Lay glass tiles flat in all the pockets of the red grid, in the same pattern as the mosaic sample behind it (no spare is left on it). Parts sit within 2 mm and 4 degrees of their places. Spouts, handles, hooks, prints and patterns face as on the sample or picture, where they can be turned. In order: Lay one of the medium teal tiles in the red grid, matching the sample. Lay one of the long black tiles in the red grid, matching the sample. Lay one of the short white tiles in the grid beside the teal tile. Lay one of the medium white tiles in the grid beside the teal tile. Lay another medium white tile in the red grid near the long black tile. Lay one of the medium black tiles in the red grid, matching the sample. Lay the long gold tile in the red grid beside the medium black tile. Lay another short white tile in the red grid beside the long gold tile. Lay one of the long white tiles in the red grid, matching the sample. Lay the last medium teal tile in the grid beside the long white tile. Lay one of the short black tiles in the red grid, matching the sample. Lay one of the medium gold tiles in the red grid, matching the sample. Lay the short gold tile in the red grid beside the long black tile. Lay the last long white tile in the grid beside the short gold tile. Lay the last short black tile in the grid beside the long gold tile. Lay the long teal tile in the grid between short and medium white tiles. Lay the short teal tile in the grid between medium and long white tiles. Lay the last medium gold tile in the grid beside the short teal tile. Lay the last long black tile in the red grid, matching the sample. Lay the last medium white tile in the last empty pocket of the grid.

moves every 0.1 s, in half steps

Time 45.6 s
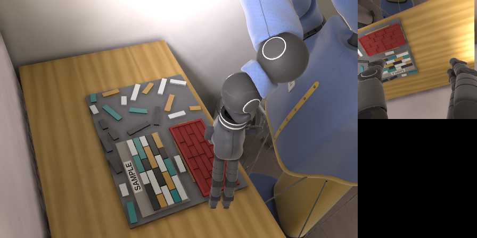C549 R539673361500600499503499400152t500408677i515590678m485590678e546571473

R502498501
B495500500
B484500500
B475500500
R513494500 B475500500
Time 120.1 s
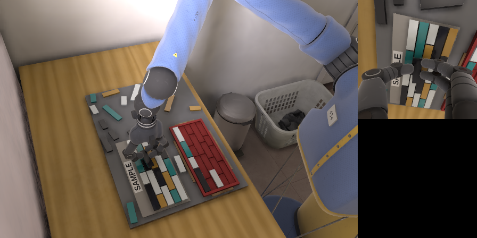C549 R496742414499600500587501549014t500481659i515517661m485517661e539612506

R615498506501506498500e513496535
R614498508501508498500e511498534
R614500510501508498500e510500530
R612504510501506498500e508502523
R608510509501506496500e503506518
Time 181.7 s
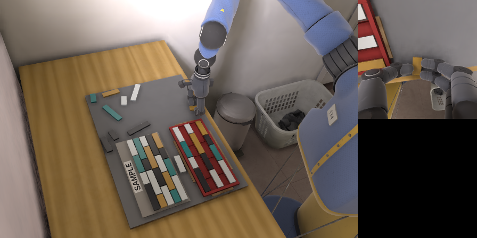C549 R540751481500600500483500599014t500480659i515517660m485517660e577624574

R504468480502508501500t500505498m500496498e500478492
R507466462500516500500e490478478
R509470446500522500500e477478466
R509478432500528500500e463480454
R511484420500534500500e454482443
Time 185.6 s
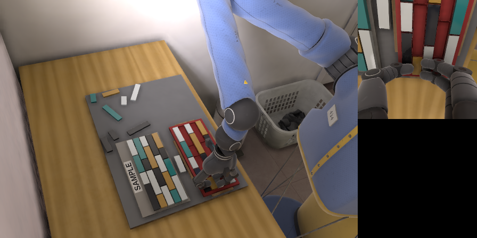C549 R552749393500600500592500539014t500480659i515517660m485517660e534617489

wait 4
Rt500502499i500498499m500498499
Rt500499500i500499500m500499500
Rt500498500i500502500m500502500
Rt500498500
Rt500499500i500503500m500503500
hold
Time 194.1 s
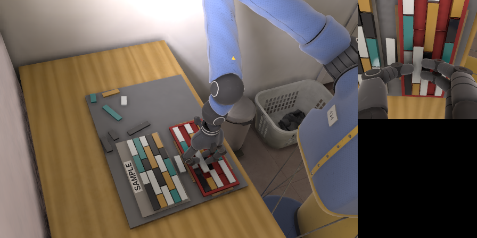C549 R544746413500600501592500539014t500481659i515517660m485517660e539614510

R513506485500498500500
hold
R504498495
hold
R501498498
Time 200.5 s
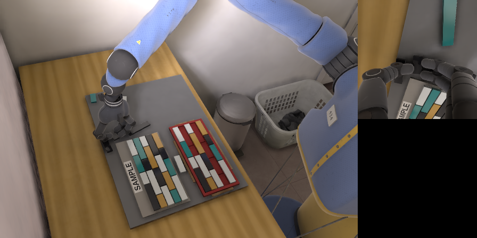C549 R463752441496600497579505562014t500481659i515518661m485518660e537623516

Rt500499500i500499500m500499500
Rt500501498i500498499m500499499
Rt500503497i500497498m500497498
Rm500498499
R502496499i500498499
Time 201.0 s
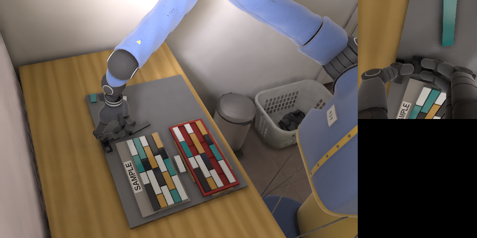C549 R464752441496600497579505562014t500480659i515517660m485517660e537624517

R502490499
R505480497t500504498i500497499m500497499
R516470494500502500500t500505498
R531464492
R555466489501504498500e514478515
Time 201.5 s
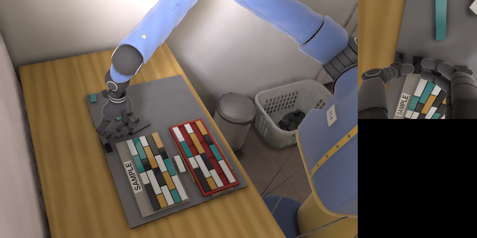C549 R468746440496600497579505561014t500481659i515517660m485517660e539620518

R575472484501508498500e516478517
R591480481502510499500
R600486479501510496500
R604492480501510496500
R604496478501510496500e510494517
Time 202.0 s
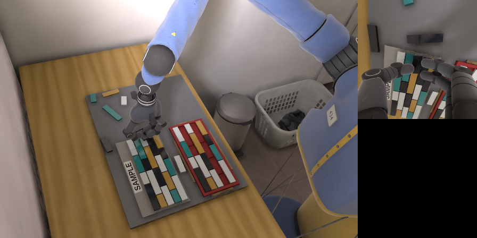C549 R494742435497600499585504553014t500481659i515517660m485518660e544616525

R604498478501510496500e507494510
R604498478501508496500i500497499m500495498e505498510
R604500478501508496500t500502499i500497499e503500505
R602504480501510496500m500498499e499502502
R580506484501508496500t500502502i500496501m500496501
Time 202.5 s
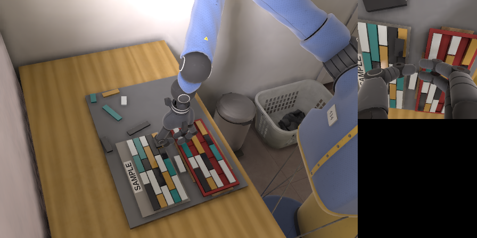C549 R521743430498600500589502545004t500486657i515512659m485513659e546613527

R540504491t500502502
R509500496t500503502i500496501m500497501
Rt500504500i500496500m500496500
R494498500500502500500t500493500i500508500m500507500
R472500504500504500500t500487500i500514500m500513500
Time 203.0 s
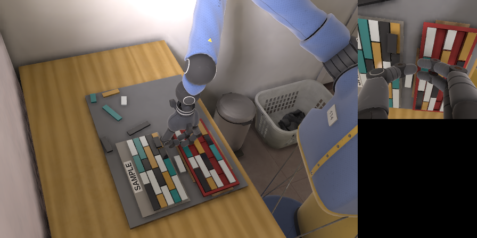C549 R522743429499600500590501544004t500485658i515512660m485512660e546614526

R447502510500508500500
R425502514500512500500
R423502513500512500500e493512496
R446502507500508500500
R472498502501504502500
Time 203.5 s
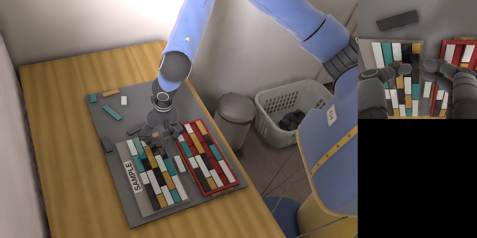C549 R506744433500600499593500536024t500476659i515522660m485522660e544617526

hold
hold
hold
hold
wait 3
R499506498
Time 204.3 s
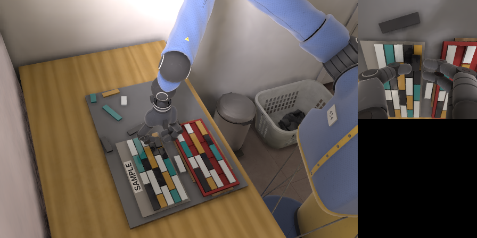C549 R505744433499600500593501536024t500476659i515522660m485522660e544616526

R495516496500498500500
R497518497
R499512498t500506500i500496500m500496500
R501504498i500495500m500495500
R502500499t500506500i500495500
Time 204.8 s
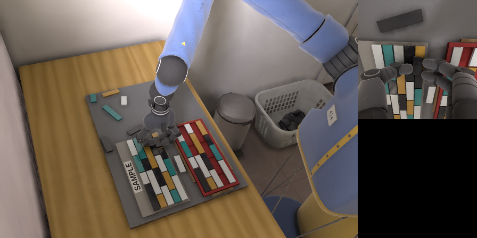C549 R504748433499600500593501536017t500480659i515519660m485520660e542619525

Ri500495500m500495500
Rt500499500i500499500m500499500
Rt500500498i500498499m500499499
Rt500502498m500498499
Rt500503498i500497499
Ri500498499
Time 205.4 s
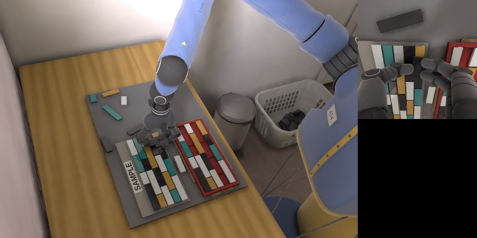C549 R504748433499600500593501536015t500480658i515517660m485517660e542619525

R502494499t500503499m500498499
R502486499
R511476497t500503499i500497499
R526468495
R551472490500498500500t500504498m500497499e512482508
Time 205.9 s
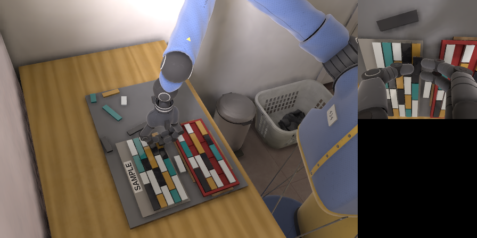C549 R507744432499600500593501536014t500481659i515517660m485517660e544617526

R575486484e508488507
R595500482500496500500e503498505
R601508482e499502502
R594514484501496498500e496506499
R577516487e495510496
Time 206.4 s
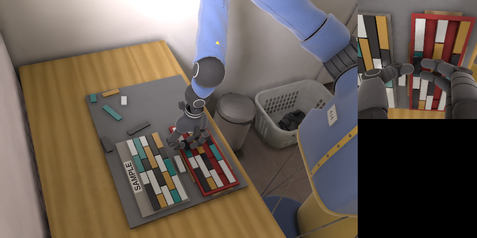C549 R532745428499600500592501539014t500481659i515517660m485517660e545614526

R555514489
R531508492
R516504496
hold
hold
hold
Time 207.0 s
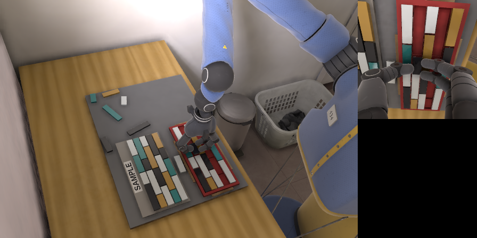C549 R538747427499600500592501540014t500481659i515517660m485517660e544616525

hold
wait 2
R501500496
R499502496
R501504496500502500500
R503504497
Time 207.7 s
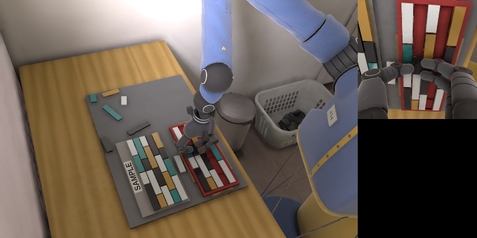C549 R537749427500600500592500539014t500481659i515517660m485517660e544616524

R502502499
R502500499
hold
hold
R501498498
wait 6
Rt500502499i500498499m500498499
Rt500499500i500499500m500499500
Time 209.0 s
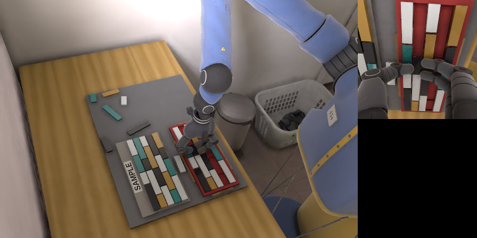C549 R537749427500600500592500539014t500481659i515517660m485517660e543617524

Rt500498500i500502500m500502500
Rt500498500i500503500m500503500
hold
hold
R502492499t500497500i500503500m500503500
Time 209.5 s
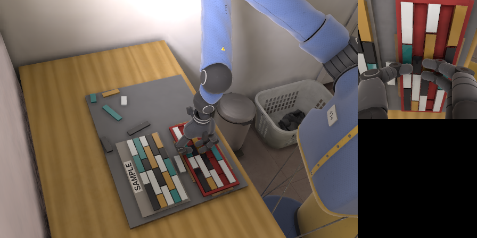C549 R537749427500600500592500539019t500478659i515520660m485520660e543617524

R502484499
R496476501500498500500
R483470508500496500500
R463472518500494500500
R442482529500490500500e515494527
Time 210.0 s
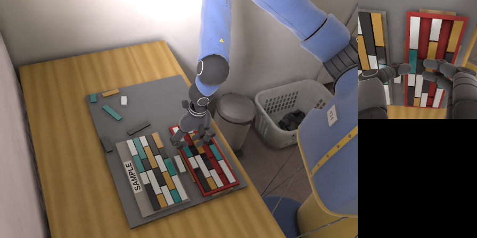C549 R533743429500600500591501541024t500476659i515522660m485522660e546614528

R422492538500488500500e513500527
R414496544502486501500e509506526
R409498547502486501500e507510525
R407498546499486502500e507508519
R409498547499484502500
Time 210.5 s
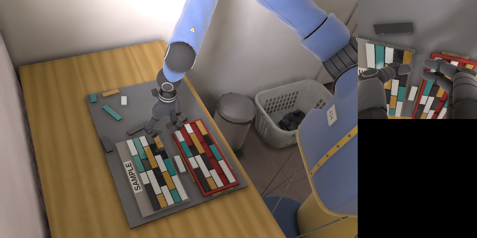C549 R507743443501600499584500554024t500476659i515522660m485522660e549615534

R407496548501484502500
R407496548501486502500
R408496544501486502500e493506496
R409500547501484502500e491504489
R407500546501484502500e488508484
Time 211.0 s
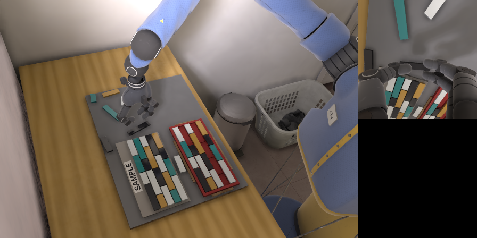C549 R481743457501600500575500566024t500476659i515522660m485522660e548616534

R409504547501486502500e485514481
R414506544501486502500e480522482
R425510536501488502500e478540491
R442514527501490502500e479544494
R461514518
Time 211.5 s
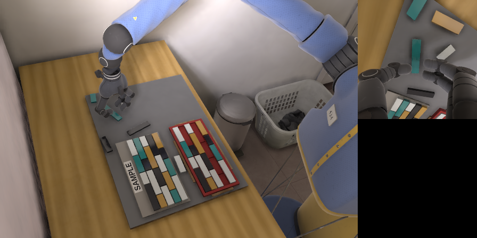C549 R460746467501600500567500574024t500476659i515522660m485522660e543623530

R479508508501496502500
R491502502
hold
hold
hold
R502496499
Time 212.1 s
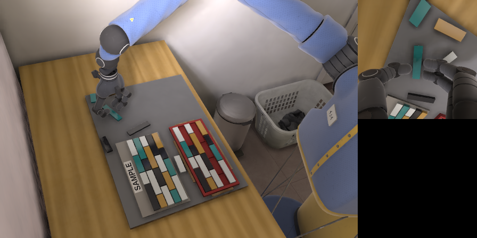C549 R458748468500600500566500575024t500476659i515522660m485522660e542624529

hold
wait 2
R500506500
R500514500
R502516501
R502512499t500506500i500496500m500496500
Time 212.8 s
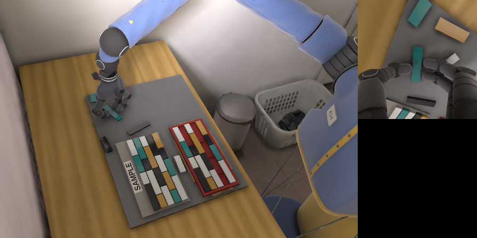C549 R458750469500600500566500575024t500476659i515522660m485522660e542626530

R502506499t500507500i500495500m500495500
R503502497i500495500m500495500
Rt500504500i500495500m500495500
Rt500498500i500499500m500499500
Rt500500498i500498499m500499499
Rt500502497i500498498m500498498
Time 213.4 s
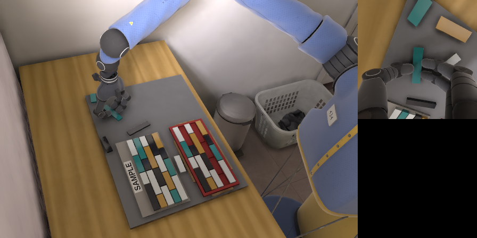C549 R458752469500600500566500575014t500481659i515517660m485517660e542627530

R501496498
R502488499t500503499i500497499m500497499
R505478497t500504499
R516470494500502500500
R532466489500506500500i500496499
